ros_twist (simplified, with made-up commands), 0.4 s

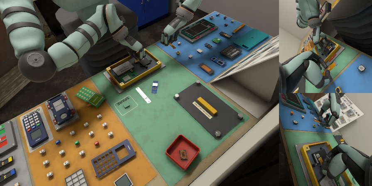R 311 21 27, 0 0 -100, 91 42 0, 0, tips 14 33 90, 16 42 91, 6 37 59. L 355 155 58, 0 0 -100, 0 100 0, 1, tips 14 -27 91, 16 -45 92, 5 -36 58. Base. Camera 771 -242 500, -53 28 -80, 57 82 -9

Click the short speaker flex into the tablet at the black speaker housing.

right_twist: {linear: {x: 0.001, y: 0.000, z: -0.022}, angular: {x: 0.00, y: 0.00, z: 0.00}}
right_gripper: {position: 0.000}
right_thumb: {thumb_x: 0.000, thumb_y: 0.000, thumb_z: 0.000}
right_index: {index_x: 0.000, index_y: 0.000, index_z: 0.000}
right_middle: {middle_x: 0.000, middle_y: 0.000, middle_z: 0.000}
left_twist: {linear: {x: 0.000, y: 0.000, z: 0.000}, angular: {x: 0.00, y: 0.00, z: 0.00}}
left_gripper: {position: 0.000}
left_thumb: {thumb_x: 0.000, thumb_y: 0.000, thumb_z: 0.000}
left_index: {index_x: 0.000, index_y: 0.000, index_z: 0.000}
left_middle: {middle_x: 0.000, middle_y: 0.000, middle_z: 0.000}
cmd_vel: {linear: {x: 0.000, y: 0.000}, angular: {z: 0.000}}
